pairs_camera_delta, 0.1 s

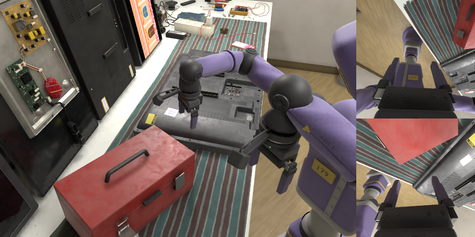R 30 -4 960, -3 72 69, -44 -63 64, 68. L 170 103 572, -1 79 62, -49 -54 68, 68. Camera 890, 1 -78 -62

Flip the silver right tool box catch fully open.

R: position x=-2 y=+82 z=-9 rotation rx=-1.1 ry=-9.5 rz=-1.5 | L: position x=+0 y=+1 z=-1 rotation rx=+0.1 ry=-0.1 rz=+0.1
